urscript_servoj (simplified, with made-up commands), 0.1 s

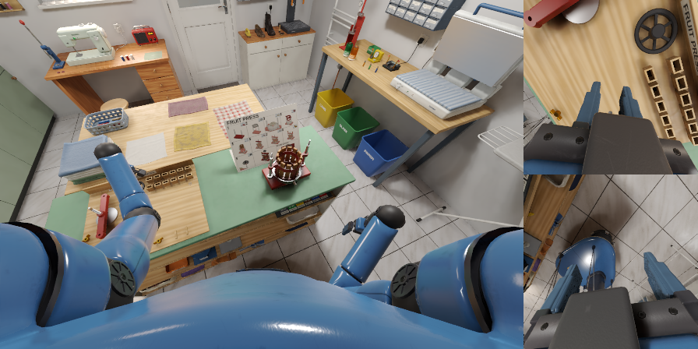R joints 40 -9 121 0 -112 -20, 300 -400 950, 0 0 -100, -34 -94 0, 94. L joints 39 36 68 -13 -102 35, 487 606 1001, -13 19 -97, 96 -21 -17, 31. Torso joints 790. Base. Camera 101 1 1704, 56 1 -83, 1 -100 0
right: servoj([0.6975, -0.1603, 2.1108, 0.0004, -1.9535, -0.3482])
right: rq_move(0)
left: servoj([0.6744, 0.6215, 1.1860, -0.2353, -1.7866, 0.6131])
left: rq_move(172)
set_torso([0.790])
set_base([0.000, 0.000, 0.0000])

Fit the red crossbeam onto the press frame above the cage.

left: servoj([0.7789, 0.6367, 1.1565, -0.2380, -1.6910, 0.6442])
set_base([0.000, 0.000, -0.0002])
